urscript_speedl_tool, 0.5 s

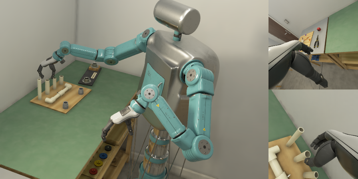R -426 854 1590, 0 100 1, -100 0 -4, 42, tips 15 19 124, 21 75 125, 4 76 125. L 31 724 926, 0 100 0, 93 0 38, 96, tips 15 12 123, 21 -106 124, 4 -106 125. Base. Camera 988, 6 48 87, 99 -13 0

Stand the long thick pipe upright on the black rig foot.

speedl(in_tool([0.000, -0.002, 0.079, -0.01, 0.01, 0.00]), a=5) # right
rq_move(161) # right
set_thumb([0.000, 0.014, -0.002]) # right
set_index([0.000, -0.006, 0.000]) # right
set_middle([0.000, -0.006, 0.000]) # right
speedl(in_tool([0.000, 0.000, 0.000, 0.00, 0.00, 0.00]), a=5) # left
rq_move(0) # left
set_thumb([0.000, 0.000, 0.000]) # left
set_index([0.000, 0.000, 0.000]) # left
set_middle([0.000, 0.000, 0.000]) # left
set_base([0.000, 0.000, 0.000])
